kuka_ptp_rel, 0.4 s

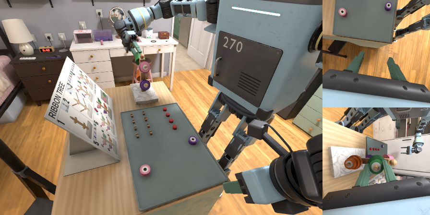R joints 79 82 -91 76 150 -94 -29, 334 -458 218, -16 87 -47, -12 45 88, 34. L joints 67 68 -62 108 99 -83 111, 391 316 192, -9 -37 -93, -97 25 -1, 63. Torso joints 509. Base. Camera 637 368 530, -39 -68 -62, -88 47 4

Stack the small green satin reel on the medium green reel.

R: PTP_REL {A1 -0.13, A2 -0.18, A3 -0.02, A4 0.17, A5 0.00, A6 0.24, A7 0.06}
R: GRIP(54.3)
L: PTP_REL {A1 -0.01, A2 -0.01, A3 -0.01, A4 -0.06, A5 0.01, A6 0.00, A7 -0.06}
